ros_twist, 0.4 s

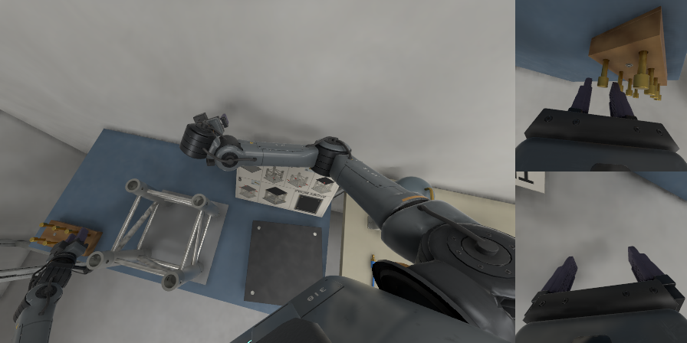R 618 -74 1095, 69 -29 -67, 25 96 -16, 94. L 593 597 828, 79 3 -61, -4 100 0, 34. Base. Camera 209 -28 1613, 32 -18 -93, -49 -87 0

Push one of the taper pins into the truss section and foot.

right_twist: {linear: {x: 0.000, y: 0.000, z: 0.000}, angular: {x: 0.00, y: 0.00, z: 0.00}}
right_gripper: {position: 0.094}
left_twist: {linear: {x: 0.000, y: -0.001, z: -0.001}, angular: {x: 0.00, y: 0.00, z: 0.00}}
left_gripper: {position: 0.010}
cmd_vel: {linear: {x: 0.000, y: 0.000}, angular: {z: 0.000}}
